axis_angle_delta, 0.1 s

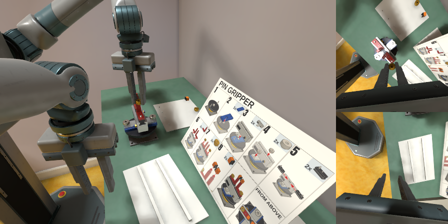R 486 -218 148, 0 0 -100, 99 10 0, 44. L 539 86 206, 0 0 -100, 98 -22 0, 23. Base. Camera 666 -472 519, -4 84 -55, 100 2 -3

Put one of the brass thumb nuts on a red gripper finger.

right position: 0.0 0.0 0.0
left position: -0.1 0.0 -3.0; rotation: 0.89 0.21 -0.40 0.1; gripper: 0.0
base: 0.0 0.0 0.0
